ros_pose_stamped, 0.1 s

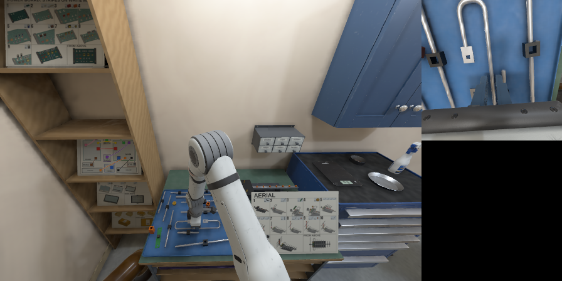R 435 214 842, 0 0 -100, -100 1 0, 13. Base. Camera 14 149 1619, 86 -2 -51, -2 -100 0
pose: {position: {x: 0.4352, y: 0.2136, z: 0.8415}, orientation: {x: -0.705, y: 0.710, z: 0.000, w: 0.003}}
gripper: {position: 0.0132}
base: {forward: 0.0000, left: 0.0000, turn_left: 0.000}

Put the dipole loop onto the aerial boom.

pose: {position: {x: 0.4356, y: 0.2140, z: 0.8259}, orientation: {x: -0.706, y: 0.708, z: 0.000, w: 0.003}}
base: {forward: 0.0001, left: 0.0000, turn_left: 0.000}
